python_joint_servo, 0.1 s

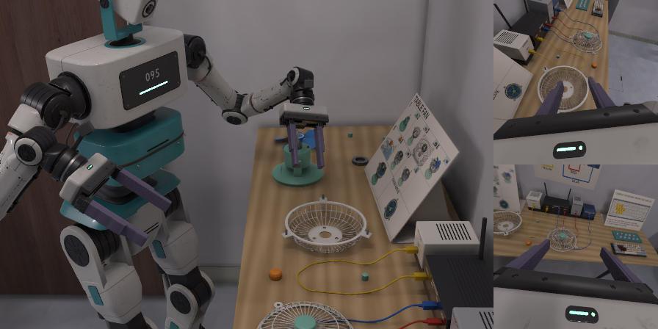R joints -9 47 38 140 -108 80 -4, 432 -326 321, 77 31 -55, 42 -90 8, 128. L joints 0 38 15 121 -103 84 -18, 443 245 194, 45 -61 -65, -66 -72 22, 62. Torso joints 388. Base. Camera 1150 -987 917, -53 72 -45, 82 57 -5
right.servo_j([-0.154, 0.816, 0.672, 2.446, -1.884, 1.404, -0.066])
right.gripper.move(0.128)
left.servo_j([0.000, 0.659, 0.257, 2.119, -1.803, 1.464, -0.319])
left.gripper.move(0.062)
torso.move(0.388)
base.move(0.000, 0.000, 0.000)

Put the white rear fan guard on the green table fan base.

left.servo_j([0.004, 0.636, 0.236, 1.988, -1.874, 1.396, -0.326])
left.gripper.move(0.049)
